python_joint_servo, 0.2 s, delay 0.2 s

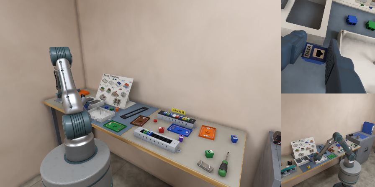R joints -52 32 114 -78 48 -46, 514 334 76, 73 -24 -64, -32 -95 -1, 36. Torso joints 119. Base. Camera -509 -547 597, 89 33 -32, 35 -94 0
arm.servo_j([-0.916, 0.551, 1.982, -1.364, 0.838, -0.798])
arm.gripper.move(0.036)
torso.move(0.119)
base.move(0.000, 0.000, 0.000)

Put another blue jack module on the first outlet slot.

arm.servo_j([-0.872, 0.362, 2.106, -1.220, 0.930, -0.853])
arm.gripper.move(0.027)
